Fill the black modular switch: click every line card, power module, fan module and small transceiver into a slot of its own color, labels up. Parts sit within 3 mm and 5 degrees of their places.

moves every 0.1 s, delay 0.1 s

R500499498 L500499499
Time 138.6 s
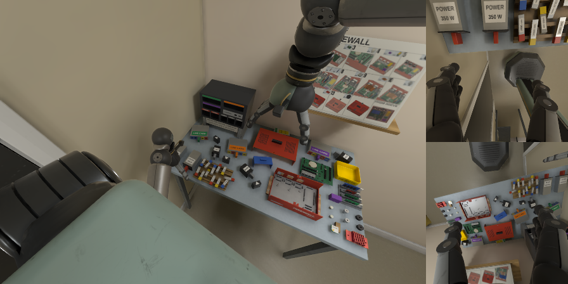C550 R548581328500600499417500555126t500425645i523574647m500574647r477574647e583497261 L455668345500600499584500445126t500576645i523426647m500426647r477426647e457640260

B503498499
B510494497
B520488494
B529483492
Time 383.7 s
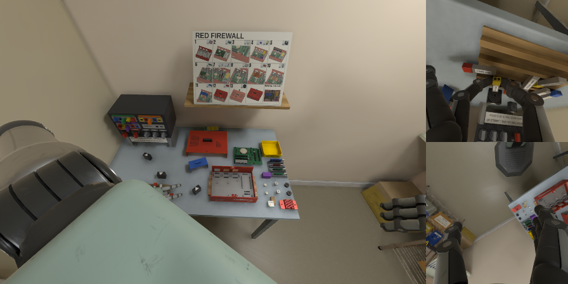C550 R605584262500600499417500555126t500425645i523574647m500574647r477574647e627505192 L437693327496587550402505483013t500515646i523398629m500485647r477398629e386575313

Lt500495497i500503502m500509496r500503503
Lt500491495i500506505m500516493r500506505
Lt500489495i500506505m500516493
Li500506505m500516493r500506505
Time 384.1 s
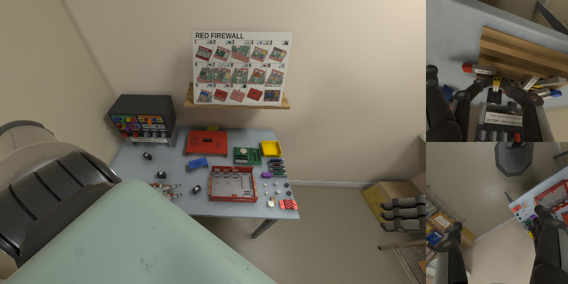C550 R605584262500600499417500555126t500425645i523574647m500574647r477574647e627505192 L437693327496587550402505483010t500514645i523401632m500486646r477401632e386575313

Li500506505r500506505
L500493499i500507505r500507505
L500481499i500507504
L497470505500501501500i500507504r500504503
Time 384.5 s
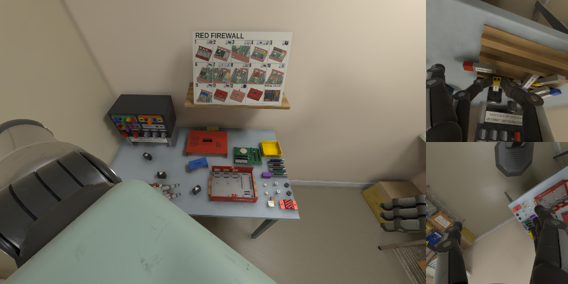C550 R605584262500600499417500555126t500425645i523574647m500574647r477574647e627505192 L437691327496587550402505484010t500514645i523409638m500486646r477409638e386575313

L491464515500502501500i500507504r500505503
L487463525500503500500i500507504
L483464533500503500500i500507504r500502501
L481466536500503500500i500506503r500502501
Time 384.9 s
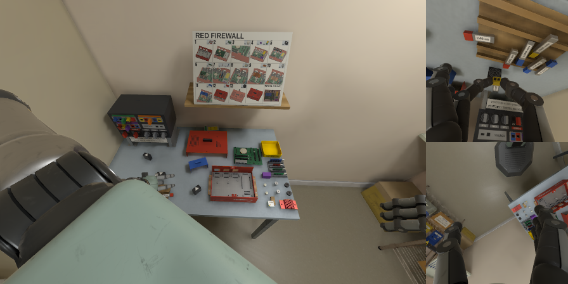C550 R605584262500600499417500555126t500425645i523574647m500574647r477574647e627505192 L432674337497587550401504488010t500514645i523418643m500486646r477414642e385549316

L479466538500504500500r500503501
L479466537499504500500
L479467536499504500500r500503502
L480467537500504500500i500501500r500504502
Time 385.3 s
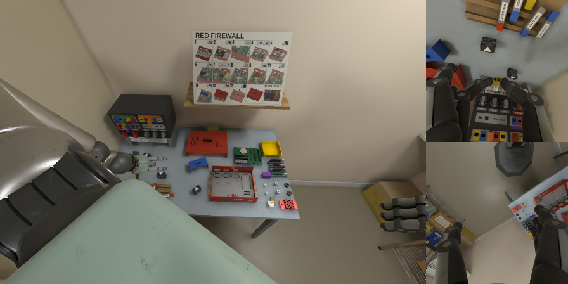C550 R605584262500600499417500555126t500425645i523574647m500574647r477574647e627505191 L424662352500587550400504493010t500514645i523421645m500486646r477417643e388531315

L480466538500504500500
L480466538500504501500r500501500
L480466539500504501500r500501500
L482470536500504500500r500502501
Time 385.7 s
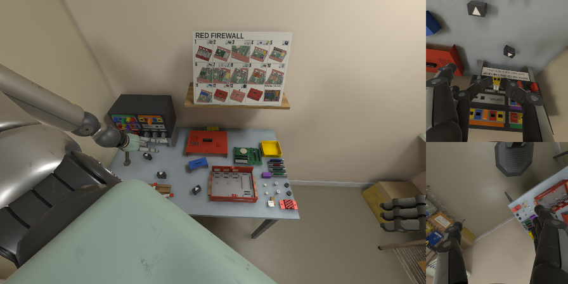C550 R605584262500600499417500555126t500425645i523574647m500574647r477574647e627505191 L415648369502587549400503499010t500514645i523423645m500486646r477420644e392515310

L484472537501503500500
L489480533501502500500
L495490528
L500498517
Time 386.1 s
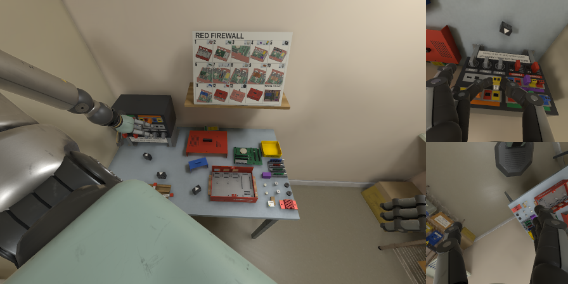C550 R605584262500600499417500555126t500425645i523574647m500574647r477574647e627505191 L409638386504587549400503503010t500514645i523422645m500486646r477422645e394511309

L501499508
hold
L500499498
hold
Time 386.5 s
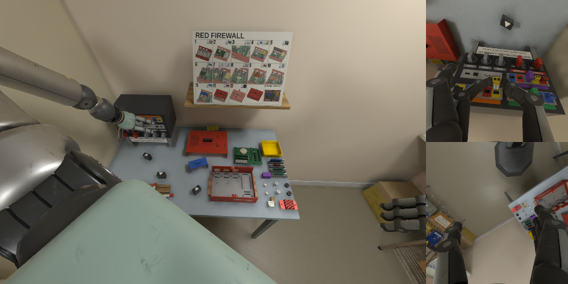C550 R605583262500600499417500555126t500425645i523574647m500574647r477574647e627505191 L409638388504587549400503503010t500514645i523422645m500486646r477422645e394512309

hold
hold
L499499499501501500500
L499499499503501500500
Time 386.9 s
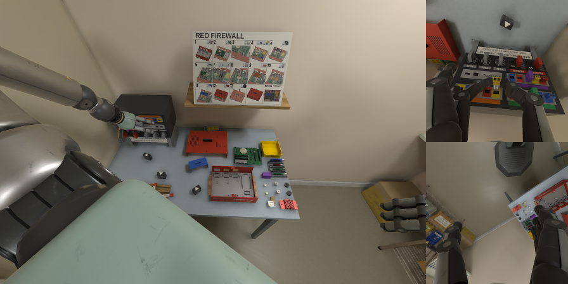C550 R605583262500600499417500555126t500425645i523574647m500574647r477574647e627505191 L409638388504587550400503503010t500514645i523422645m500486646r477422645e394512310

L499498499504501499500
L499498498504501499500
L499498498504501499500
L499498499503501499500
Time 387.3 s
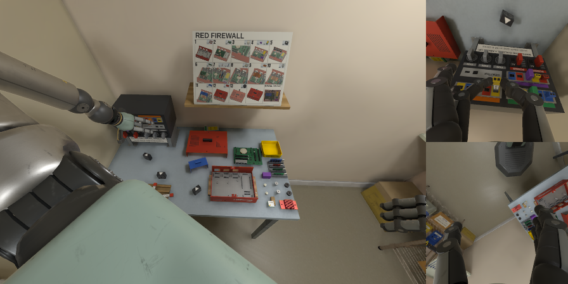C550 R605583262500600499417500555126t500425645i523574647m500574647r477574647e627505191 L408638388506584554400504505010t500514645i523422645m500486646r477422646e393512309

hold
hold
hold
L500499498501500500500
L500499498
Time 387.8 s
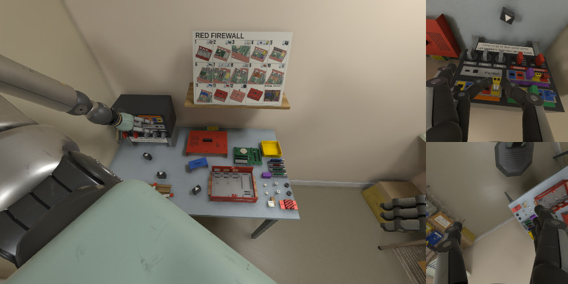C550 R605584262500600499417500555126t500425645i523574647m500574647r477574647e627505191 L408638388507583556400504506010t500514645i523422645m500486646r477422646e392513308

hold
hold
L501499501
L501499502
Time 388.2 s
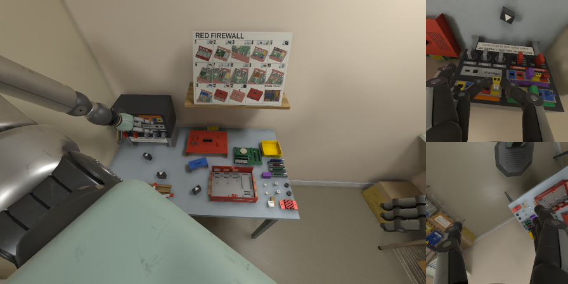C550 R605583262500600499417500555126t500425645i523574647m500574647r477574647e627505191 L408638389507583556400504506010t500514645i523422645m500486646r477422645e392513308

L501498503
L500498503
L500499503
L500499502
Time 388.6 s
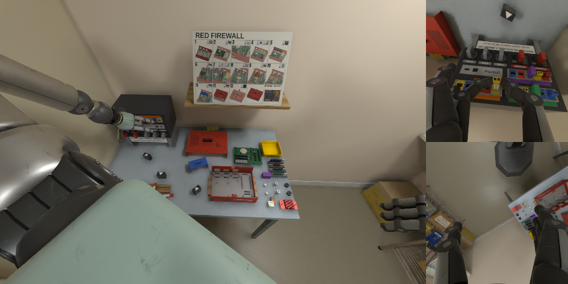C550 R605583262500600499417500555126t500425645i523574647m500574647r477574647e627505191 L408638390507583556400505506010t500514645i523422645m500486646r477422646e392514309

L500498501
hold
hold
hold
L501499500
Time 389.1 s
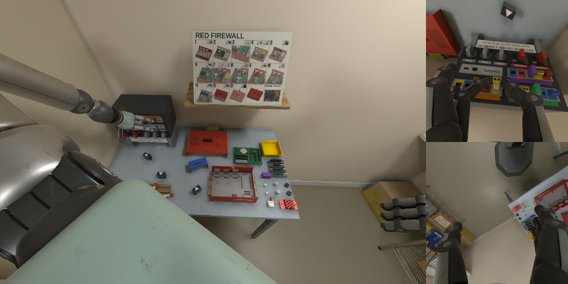C550 R605583262500600499417500555126t500425645i523574647m500574647r477574647e627505191 L408638391507583556400505506010t500514645i523422645m500486646r477422645e392514309

L501499503
L501499505501500500500
L501500505
L500499502501500501500
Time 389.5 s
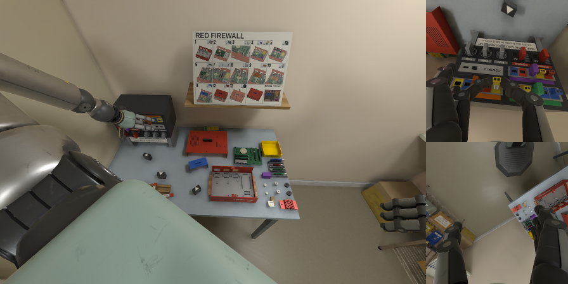C550 R605583262500600499417500555126t500425645i523574647m500574647r477574647e627505191 L409638393507582557400505506010t500514645i523422645m500486646r477422646e392515310

hold
hold
hold
Lt500495499m500509497
Lt500499500m500501500
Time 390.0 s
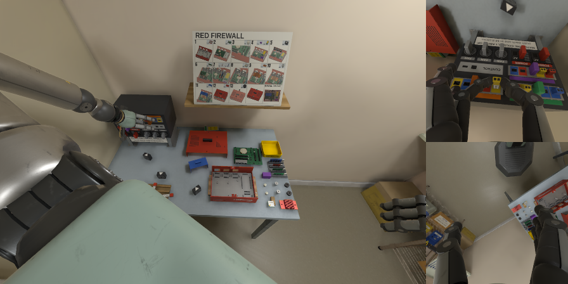C550 R605584262500600499417500555126t500425645i523574647m500574647r477574647e627505191 L409638394506582557400504506010t500514645i523422645m500486646r477422646e392515310

Lt500501500m500499500
hold
Lt500501499m500499499
Lt500501499
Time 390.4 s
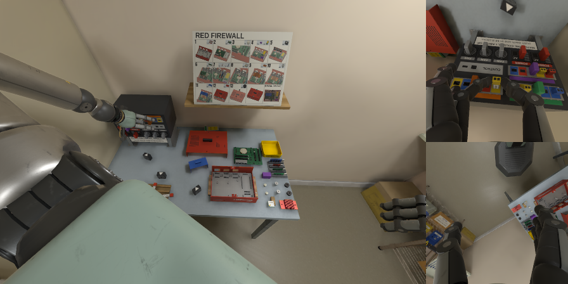C550 R605583262500600499417500555126t500425645i523574647m500574647r477574647e627505191 L409638394506582557400504506014t500516645i523422645m500484647r477422645e392515310

Lt500506500i500498499m500495500r500498499
Lt500506500i500488494m500495500r500487493
Li500486492m500496500r500481489
Li500483490r500482488
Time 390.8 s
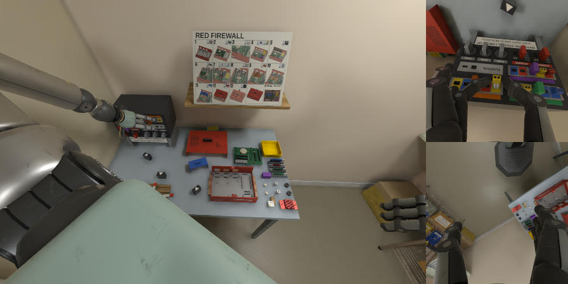C550 R605583262500600499417500555126t500425645i523574647m500574647r477574647e627505191 L409638394506582557400504506022t500520645i523416642m500480646r477416642e392515310

L500499496500502500500i500485490
L500499493500506500500i500489492r500495496
L500499489500510501500i500494495r500492493
L500498487501513501500
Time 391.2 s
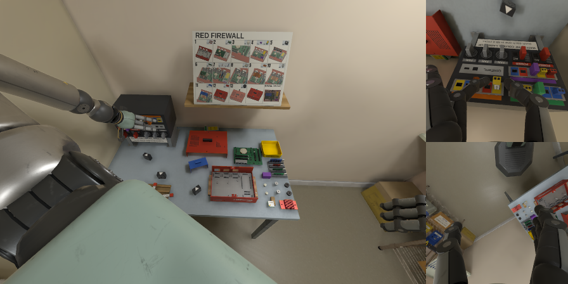C550 R605584262500600499417500555126t500425645i523574647m500574647r477574647e627505191 L409638392509582556401503512025t500522645i523399631m500479646r477404635e392515309

L503499486501515501500i500498498r500496496
L508500488501516502500r500497497
L510501491500514502500i500497497r500497497
L510501493500511501500e503499504
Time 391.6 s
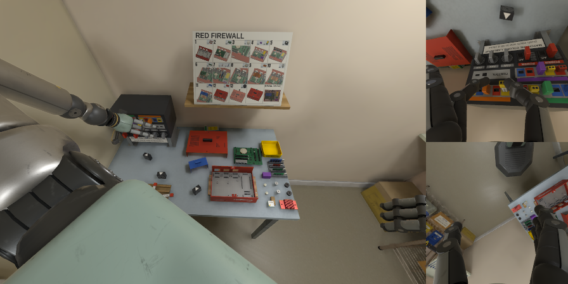C550 R605583262500600499417500555126t500425645i523574647m500574647r477574647e627505191 L411638388520582554406501533025t500522645i523400631m500479646r477401632e392513309

L507500498500508500500
L504499504500504500500
L502499510500502500500
L502499515r500496496
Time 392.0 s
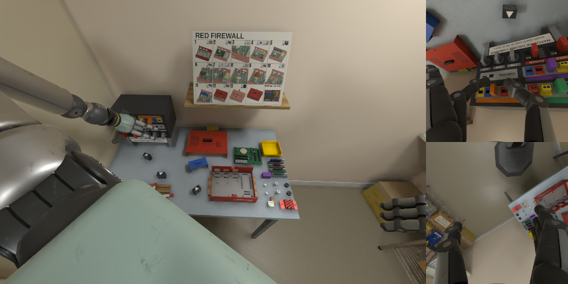C550 R605584262500600499417500555126t500425645i523574647m500574647r477574647e627505191 L414639389525582551410500543024t500521644i523400631m500479646r477400632e393514310

L501499518
L502498518t500503501
L503497520t500506503
L505497523t500508504
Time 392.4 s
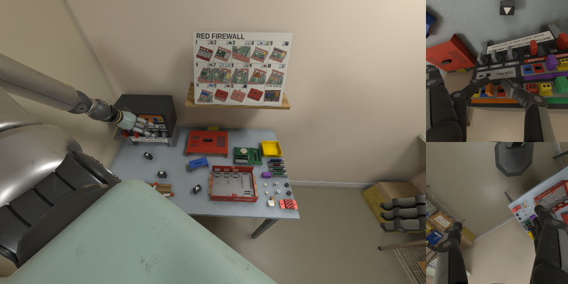C550 R606583262500600500417500555126t500425645i523574647m500574647r477574647e627505193 L414638395524582552409500542021t500518643i523400631m500479646r477400632e393517313

L502502514
L502498516
L503498517t500509503
Lt500512504
